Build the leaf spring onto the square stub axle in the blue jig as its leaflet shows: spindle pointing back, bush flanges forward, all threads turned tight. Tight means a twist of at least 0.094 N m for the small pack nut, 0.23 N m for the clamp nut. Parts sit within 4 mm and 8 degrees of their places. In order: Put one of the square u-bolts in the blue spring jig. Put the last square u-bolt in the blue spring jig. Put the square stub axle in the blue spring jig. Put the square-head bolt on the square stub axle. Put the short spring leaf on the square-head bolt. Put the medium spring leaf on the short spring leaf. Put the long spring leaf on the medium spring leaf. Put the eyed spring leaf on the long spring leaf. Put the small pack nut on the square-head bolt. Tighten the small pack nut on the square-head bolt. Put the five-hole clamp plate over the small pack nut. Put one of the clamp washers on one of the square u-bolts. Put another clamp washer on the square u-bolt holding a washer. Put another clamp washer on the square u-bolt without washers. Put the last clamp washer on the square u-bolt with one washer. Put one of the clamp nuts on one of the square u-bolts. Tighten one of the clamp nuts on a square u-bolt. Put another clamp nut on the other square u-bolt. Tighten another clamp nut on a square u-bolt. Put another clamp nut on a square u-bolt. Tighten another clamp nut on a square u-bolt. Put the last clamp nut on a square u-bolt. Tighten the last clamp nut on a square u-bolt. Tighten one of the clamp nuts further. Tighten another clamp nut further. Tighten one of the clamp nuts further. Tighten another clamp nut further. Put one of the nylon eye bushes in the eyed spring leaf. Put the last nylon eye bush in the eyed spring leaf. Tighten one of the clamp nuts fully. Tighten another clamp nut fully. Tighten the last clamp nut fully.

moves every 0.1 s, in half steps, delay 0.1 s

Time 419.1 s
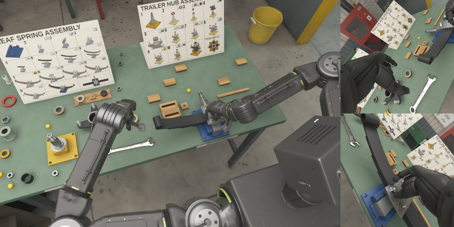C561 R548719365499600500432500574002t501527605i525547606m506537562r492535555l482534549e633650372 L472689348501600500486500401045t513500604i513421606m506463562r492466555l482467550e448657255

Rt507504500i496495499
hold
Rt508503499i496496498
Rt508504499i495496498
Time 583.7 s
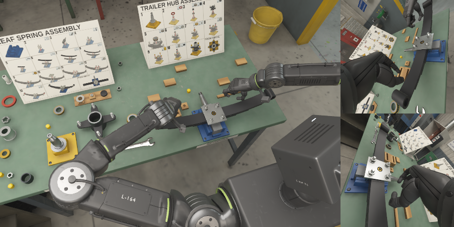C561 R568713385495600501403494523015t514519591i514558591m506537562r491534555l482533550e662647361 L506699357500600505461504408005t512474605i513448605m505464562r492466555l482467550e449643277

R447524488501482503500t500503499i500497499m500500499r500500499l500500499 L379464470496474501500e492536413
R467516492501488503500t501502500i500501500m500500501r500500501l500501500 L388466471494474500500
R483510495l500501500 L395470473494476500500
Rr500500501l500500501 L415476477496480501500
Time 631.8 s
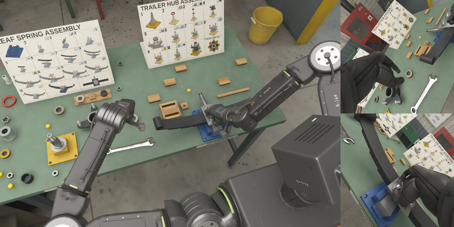C561 R549724365496600506438493578005t515528590i515553592m505537553r492535548l482535543e619634369 L471689349500600501487501401006t512474604i513448605m505464563r492466556l482467550e447654255

Rr500501499l500501499
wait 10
R501502498500512500500
R500502500501522503500
R500502500501530503500
R500502500502534501500
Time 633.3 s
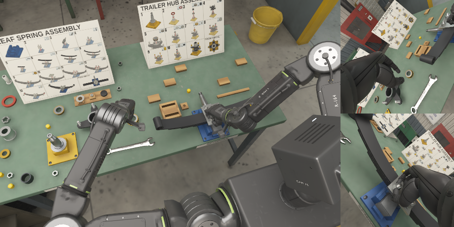C561 R549724365495600506444492583005t514527590i515553592m505537553r492535547l482535542e618635369 L471689349500600501487501401006t512474604i513448605m505464563r492466556l482467550e447654255

R503502499500534500500
R503502499500534500500e469510499
R502502501500534500500
R502502501500536500500
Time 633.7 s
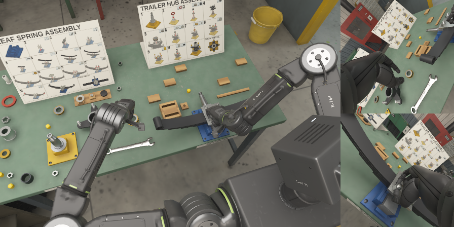C561 R549724365496600507459492591005t512527590i515553592m505537553r492535547l482535542e614637369 L471689349500600501487501401006t512474604i513448605m505464563r492466556l482467550e447654255

R504502499502536501500e466508495
R504504499502534501500e463498492
R504504499500528500500e464490489
R506502500500520500500
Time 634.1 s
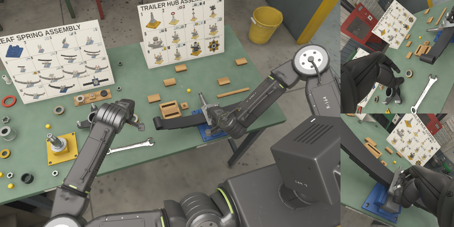C561 R548724365498600508480492598005t510527590i516553592m505537553r492535547l482535542e608637368 L471689349500600501487501401006t512474604i513448605m505464563r492466556l482467550e447654255

R506502500500516500500e476492490
R506502500501514498500t510524484r499501500
R506502500501514498500e478492491
R506502500500514500500
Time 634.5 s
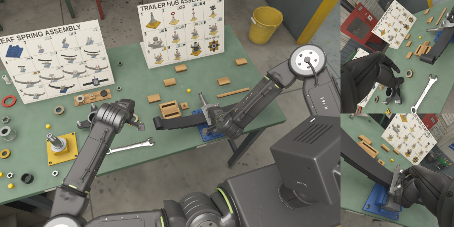C561 R548724365499600508487492599005t509527590i516553592m505537553r492535547l482535542e605635367 L471689349500600501487501401006t512474604i513448605m505464563r492466556l482467550e447654255

R506502500500514500500t512524483e482494492
R506502500500514500500e482494492
R508502500502514501500e478490489
R508502500502514501500e480492490
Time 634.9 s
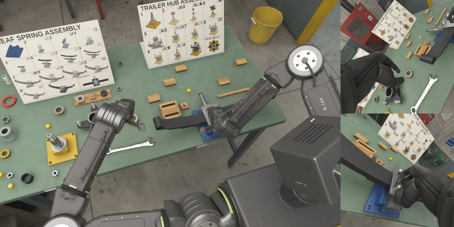C561 R548724365500600508495492600005t508527590i516553592m505537553r491536547l482535542e602634365 L471689349500600501487501401006t512474604i513448605m505464563r492466556l482467550e447654255

R508502500500514500500e480494490
R508502500500514500500e480494490
R508502500500514500500t513525482i505476481e480494490
R508502500500514500500e482496490
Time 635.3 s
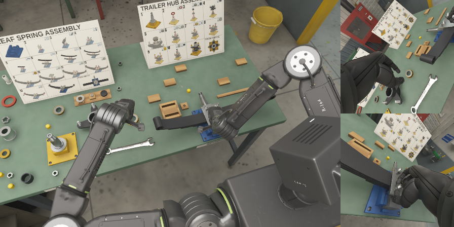C561 R548724365500600508500492600005t510527590i516552592m505537553r491536547l482535542e599632363 L471689349500600501487501401006t512474604i513448605m505464563r492466556l482467550e447654255

R509502499500514500500e485498493
R513502498500514500500t501522484i505476481e487500494
R512498489500512500500t497506501i505479485
R511496485500512500500t496501508i504481486
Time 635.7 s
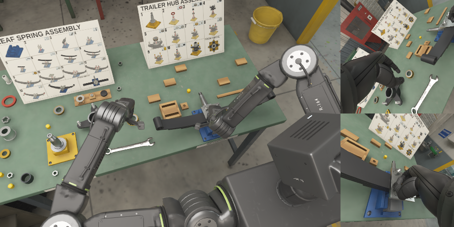C561 R548724367501600508509492599000t522550574i517543588m505537553r491536547l482535542e597631362 L471690350500600500487500401006t512474604i513448605m505464563r492466556l482467550e447654255

Rt497500508i504482487
Rt498502504i505480484
R513502485i505480483
Rt497502502
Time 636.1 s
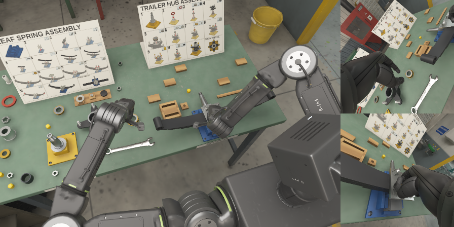C561 R548724367501600508513492599000t522552578i516541590m505537553r491536547l482535542e596631362 L471690349500600500487500401006t512474604i513448605m505464563r492466556l482467550e447654254

hold
hold
hold
R506496495
